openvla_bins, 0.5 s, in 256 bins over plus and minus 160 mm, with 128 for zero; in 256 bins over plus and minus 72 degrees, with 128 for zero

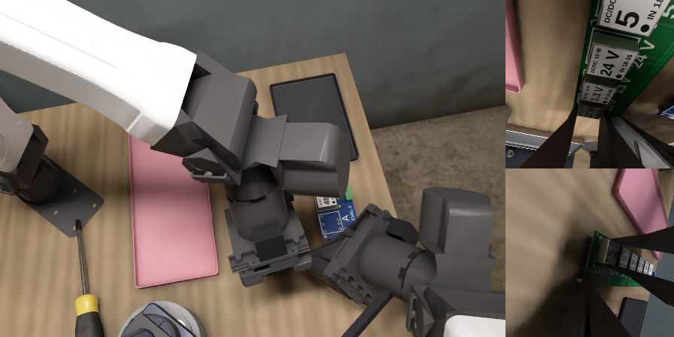R 62 120 538, -55 -17 82, -59 -61 -53, 0. L 20 103 541, 21 78 58, 96 -28 4, 24. Camera 562, -9 -41 -91

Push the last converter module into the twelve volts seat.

128 128 128 128 128 128 0 126 130 131 128 128 128 132
